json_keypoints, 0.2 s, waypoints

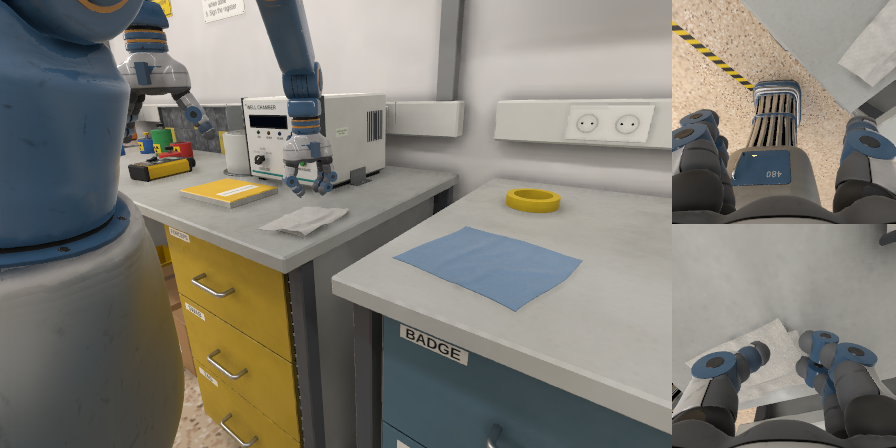R 588 -320 935, 1 0 -100, 40 -92 1, 25, tips 0 -25 116, 15 23 117, -15 23 117. L 439 -85 1082, 0 0 -100, 0 -100 0, 115, tips 0 72 116, 15 -71 117, -15 -71 117. Camera -198 -318 1135, 93 -7 -35, -9 -100 -4
{"right": {"points": [586.4, -320.3, 1054.9, 578.7, -299.7, 934.8, 596.9, -341.1, 935.1], "thumb": [0.0, -24.9, 115.7], "index": [15.1, 22.8, 117.0], "middle": [-15.3, 23.1, 116.8]}, "left": {"points": [439.5, -85.0, 1201.7, 439.5, -152.3, 1081.7, 439.5, -17.7, 1081.7], "thumb": [0.0, 72.0, 115.6], "index": [15.2, -70.7, 117.3], "middle": [-15.2, -70.6, 117.3]}}

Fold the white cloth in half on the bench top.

{"right": {"points": [594.5, -324.4, 1034.1, 592.8, -301.1, 914.2, 600.2, -346.3, 914.0], "thumb": [0.0, -25.2, 115.4], "index": [15.2, 23.4, 117.2], "middle": [-15.3, 23.7, 117.0]}}
